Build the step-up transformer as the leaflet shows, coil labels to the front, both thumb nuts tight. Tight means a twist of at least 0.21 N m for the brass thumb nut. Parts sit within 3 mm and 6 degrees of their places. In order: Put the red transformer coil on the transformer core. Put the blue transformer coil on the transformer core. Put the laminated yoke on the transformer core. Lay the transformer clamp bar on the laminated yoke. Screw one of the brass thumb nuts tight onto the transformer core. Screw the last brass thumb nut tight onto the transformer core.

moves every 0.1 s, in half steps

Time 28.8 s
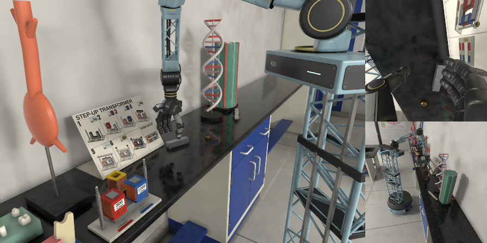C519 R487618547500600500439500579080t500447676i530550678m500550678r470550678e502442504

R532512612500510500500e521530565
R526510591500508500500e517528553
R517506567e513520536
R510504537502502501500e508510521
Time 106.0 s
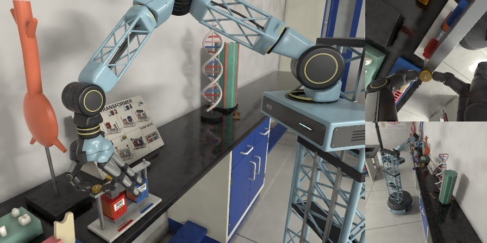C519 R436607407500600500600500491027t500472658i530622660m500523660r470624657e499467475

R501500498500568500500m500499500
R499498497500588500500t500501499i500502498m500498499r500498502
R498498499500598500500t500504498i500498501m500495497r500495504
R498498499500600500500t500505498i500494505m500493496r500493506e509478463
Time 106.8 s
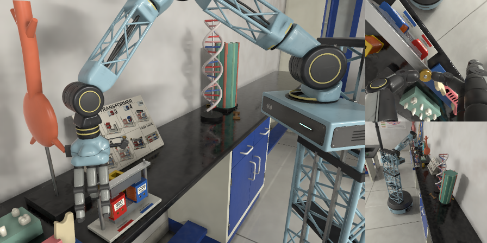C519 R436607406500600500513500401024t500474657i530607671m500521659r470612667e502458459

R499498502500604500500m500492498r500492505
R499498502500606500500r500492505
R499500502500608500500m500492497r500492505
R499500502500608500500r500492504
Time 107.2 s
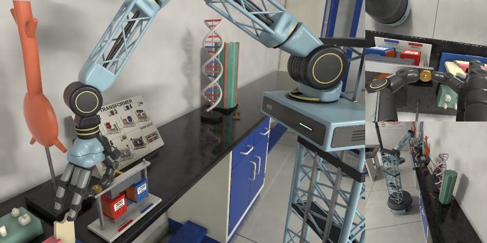C519 R436607406500600500441500419024t500474657i530608670m500521660r470602673e505454448

R499498502500608500500i500499500r500491504
R499500502500608500500
R499500502500610500500
R499500502500610500500i500495503
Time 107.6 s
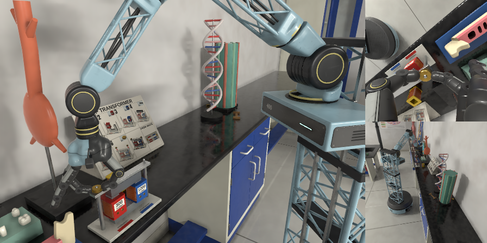C519 R435607407500600500401500484023t500474657i530607670m500520660r470595676e508452437

R501500503500608500500i500493504r500499501
R501500503500608500500
R501500503500608500500
R501498503500608500500i500497501
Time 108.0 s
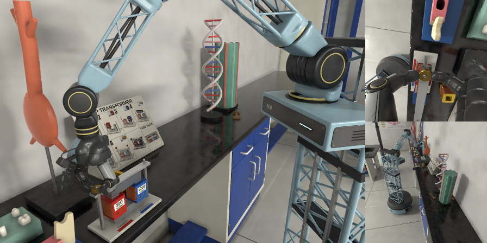C519 R435607407500600500418500558023t500474657i530600674m500520660r470594676e511452426

R502498501500608500500
R500500500500610500500i500497501e515504453
R500500500500610500500i500497501
R500500500500592500500
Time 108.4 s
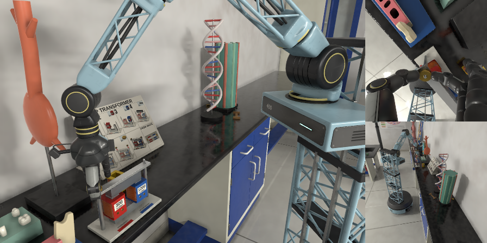C519 R436607407500600500482500598024t500473657i530596676m500520660r470594676e514453416

R500500500502552501500
R500500500502518501500
hold
hold
Rt500503499i500499500m500495498
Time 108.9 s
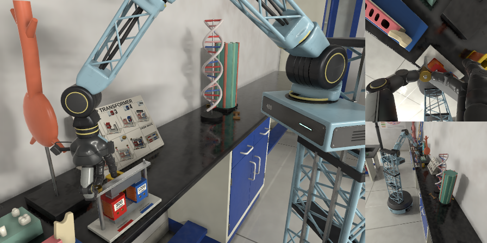C519 R435607407500600500496500600024t500473657i530595676m500521660r470594676e515453412

R503500499500498500500t500501500i500499500m500499500
R503500499500494500500t500499500i500501500m500501500
R502500501500484500500i500501500
R500500500500462500500t500499500
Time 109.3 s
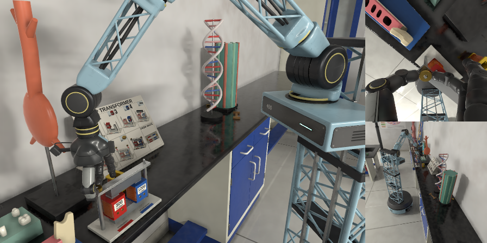C519 R436607407500600500488500599027t500472658i530596676m500523660r470594676e515453413

R500500500500438500500t500498500m500501500
R500500500500414500500t500495500m500504500
R499500502500398500500t500496500i500513493m500507499r500514493
R497498501500390500500t500498500i500517491m500505499r500520489
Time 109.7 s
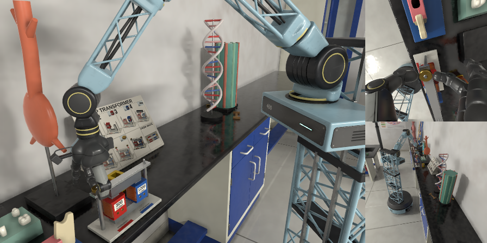C519 R436607407500600501432499573035t500469657i530602673m500527660r470601673e513452420

R497498501500396500500i500516490m500503500r500523485
R500498500500432500500i500515489r500515489
Ri500513490r500511491
Ri500510492r500507495
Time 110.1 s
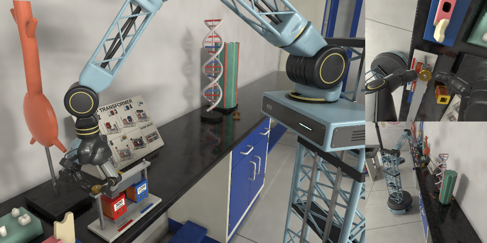C519 R435607407500600500408499540037t500469657i530622659m500529660r470621660e511452427

Ri500505496
Ri500501499
Ri500503497
Ri500502498
Ri500502498
R499500502t500501500i500503497r500500499
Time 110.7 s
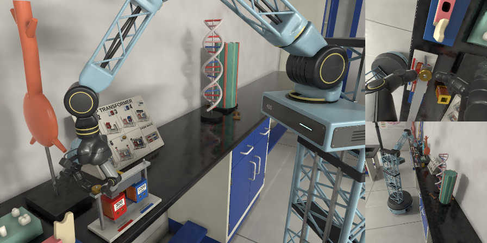C519 R435607407500600500409500541037t500469657i530622659m500529660r470624657e511452427

hold
Rr500501499
R502500501
Rt500503500i500502498m500497500
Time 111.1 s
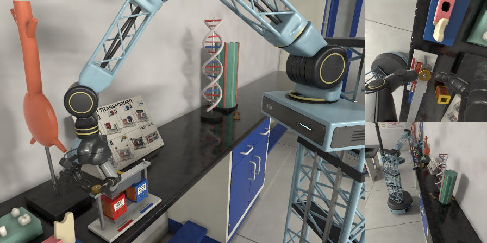C519 R435607407500600500409500541036t500470657i530622659m500529660r470625656e511452427

R501500498t500505500m500495500
Rm500495500
Rm500495500
Rt500498500m500495500
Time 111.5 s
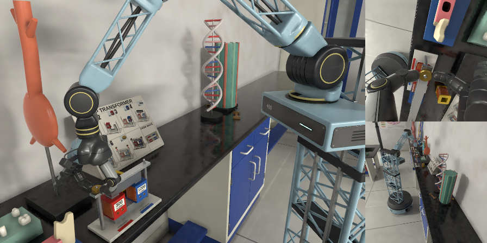C519 R436607407500600500409500541027t500473658i530621660m500524660r470625657e511452427

Rm500495500
Rt500499500m500499500
R500500500500502500500t500505498i500501499m500492496r500496503
R502500501500506500500t500511495i500498502m500484491r500493506
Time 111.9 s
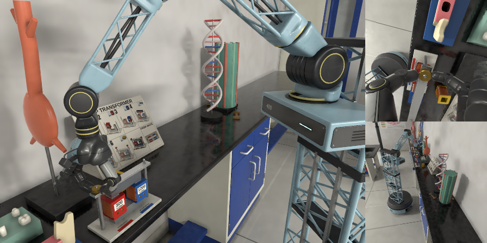C519 R435607407500600500409500541025t500472657i530621660m500521660r470624657e511452427

R502500501500512500500t500515493i500494505m500478487r500493506
R502500501500520500500t500513494i500492506r500492506
R500498500500528500500t500514494i500492506m500478488r500492506
R500498500498534499500t500514494i500493505r500492506
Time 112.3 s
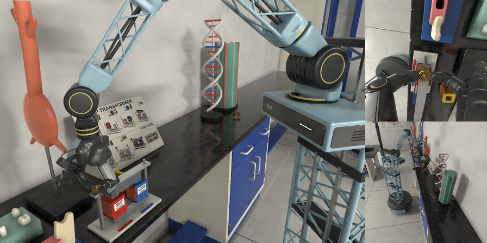C519 R435607407500600500415500553022t500475657i530613667m500519659r470614665e511452425

R500498500500536500500i500493504r500492505
R500498500500536500500r500492505
R500498500500534500500i500495503r500492505
R500498500500532500500i500493504r500492505
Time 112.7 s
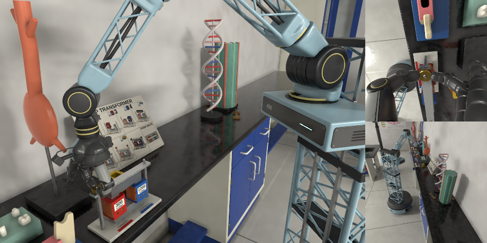C519 R435607407500600500430500571022t500475657i530606671m500519659r470605671e512452422

R502498501500528500500i500493504r500492504
R500500500500520500500
R500500500
Ri500498501r500497501
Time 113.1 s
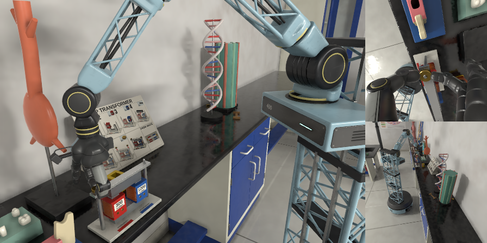C519 R436607407500600500440500580022t500475657i530599675m500520659r470597675e513452421

hold
hold
R500500500500514500500
R500500500500526500500
R500500500500530500500
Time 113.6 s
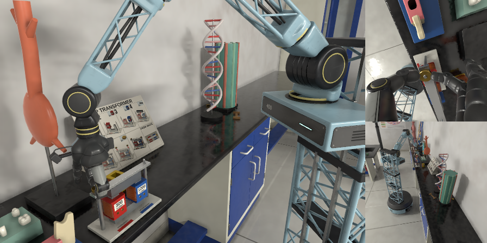C519 R436607407500600500446500584022t500475657i530598675m500520659r470595676e513452419

R500500500500528500500
R500500500500518500500
hold
R500500500
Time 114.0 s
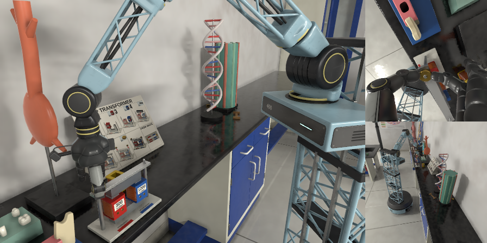C519 R436607407500600500455500589022t500475657i530598675m500520659r470595676e513452418

hold
Rt500511495i500499500m500483492
Rt500504499m500493498
Rt500499500i500501500m500499500
R500500500i500501500m500500499
Rt500499499m500500499
Rm500500499
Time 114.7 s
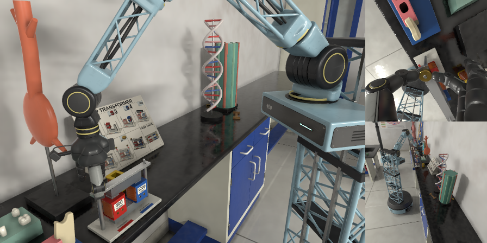C519 R436607407500600500456500590027t500472657i530598675m500522660r470595676e514452418

Rt500497500m500502500
Rt500494500i500509495m500508500r500510495
Rt500491501i500514491m500511500r500519489
Rt500495500i500519487m500508500r500520488
Rt500499500i500517488m500503500r500518488
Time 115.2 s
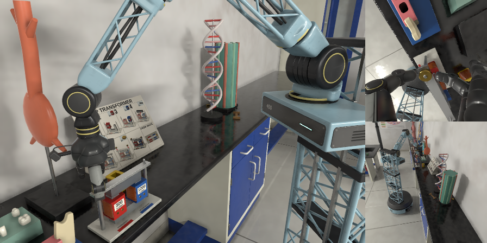C519 R436607407500600500457500590043t500465658i530611668m500531660r470611667e514452418

Rt500501500i500512491r500512491
Ri500507494m500499500r500508494
Rr500504496
Ri500502498r500502498
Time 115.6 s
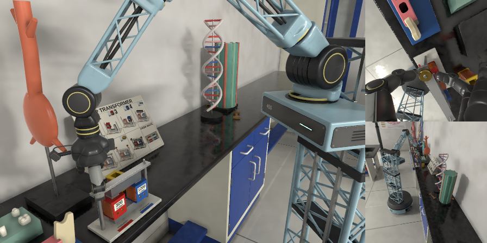C519 R436607407500600500457500590042t500466658i530623658m500531660r470624657e514452418

hold
Ri500501499r500503497
Rr500503497
R500496500r500503497
R500484500
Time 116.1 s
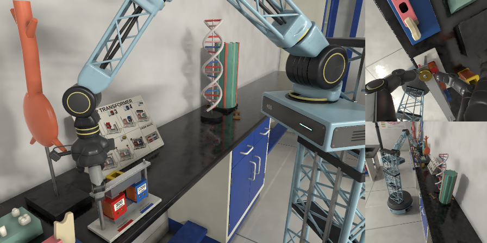C519 R436607407500600500457500590042t500466658i530624657m500531660r470619662e514452418

R502468501r500503497
R504454505r500506495
R510450511
R528454534r500505496
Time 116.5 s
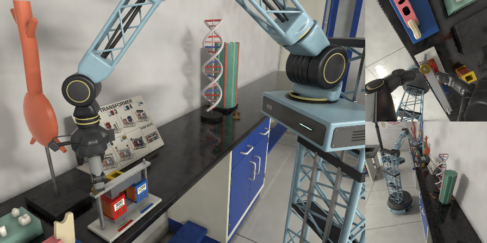C519 R436599408499600500457500590042t500466658i530624657m500531660r470622660e518447419

R548460558501496498500r500503497
R566466583500490500500
R575472596500482500500
R576478604501474498500
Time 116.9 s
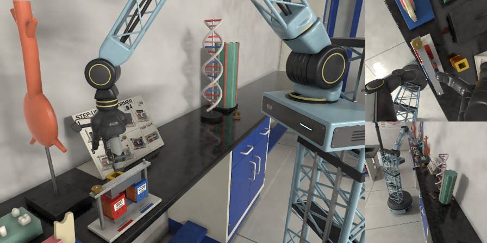C519 R448592423499600500451500587042t500466658i530624657m500531660r470624657e525436428

R574478605501466498500
R571474605501456498500e539452585
R567470608501450498500
R565466607501442498500
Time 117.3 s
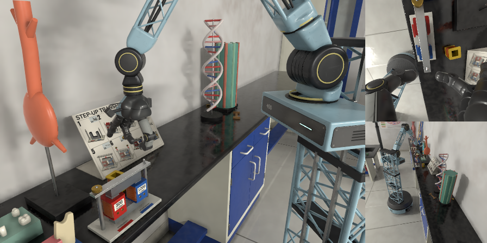C519 R463587444499600500427499569042t500466658i530625657m500531660r470625657e534425445

R559466603501440498500
R551468588501444498500
R540474572501454498500
R529480551501466498500
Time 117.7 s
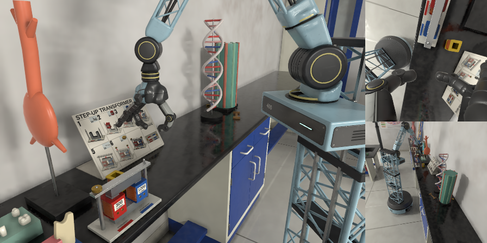C519 R473580463499600500407499536042t500466658i530625657m500531660r470625657e544418459

R518488535499478497500
R508494517499488497500
hold
hold
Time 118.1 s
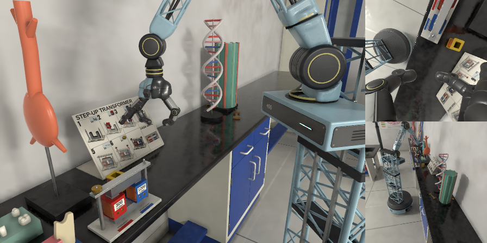C519 R476579467500600499403500525042t500466658i530625657m500531660r470625657e546417462

hold
hold
B500500505
B500500515
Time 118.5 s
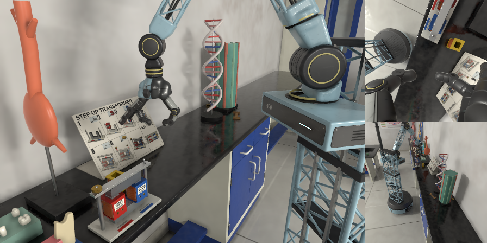C519 R476579467500600500403500525042t500466658i530625657m500531660r470625657e546417462

B500500527
B500500537
R501498498 B500500547
R499498497 B500500556
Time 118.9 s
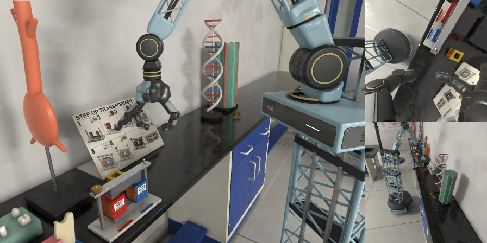C519 R476579453500600499401500516042t500466658i530625657m500531660r470625657e546417455

B500500563
B500500570
R501500498 B500500575
B500500578
